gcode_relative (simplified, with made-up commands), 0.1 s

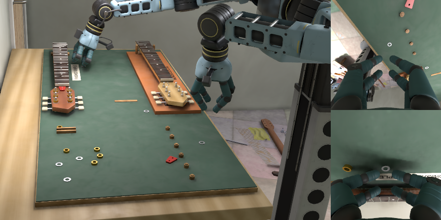R 691 -307 21, 41 5 -91, -11 99 0, 20, tips 19 -18 109, 19 18 109, -19 18 109, -19 -18 109. L 321 285 131, -10 -22 -97, 92 -40 0, 14, tips 19 15 131, 19 -15 131, -19 -15 131, -19 15 131. Base. Camera 580 1346 574, -12 -91 -40, -99 10 7

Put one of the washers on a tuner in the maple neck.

T1 G91 G1 X0.0 Y0.2 Z-1.0 A0.0 B0.0 C0.0 S20.1
T2 G91 G1 X0.0 Y0.0 Z0.0 A0.0 B0.0 C0.0 S14.0
